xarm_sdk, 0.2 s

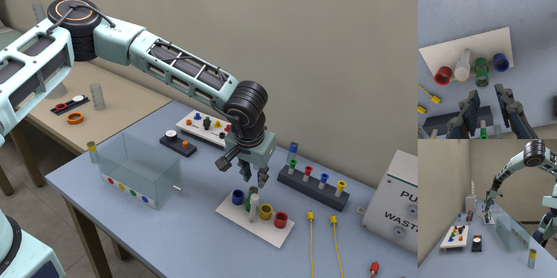R 531 -276 881, 32 -4 -94, 10 100 -1, 30. Base. Camera -23 -432 1443, 70 37 -62, 48 -88 2
arm.set_servo_cartesian([531.3, -276.0, 880.7, -179.3, 19.1, 174.7])
arm.set_gripper_position(182)
base.move(0.0, 0.0, 0.0)

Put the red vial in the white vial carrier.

arm.set_servo_cartesian([571.3, -261.5, 899.3, -179.4, 20.1, 170.6])
arm.set_gripper_position(281)
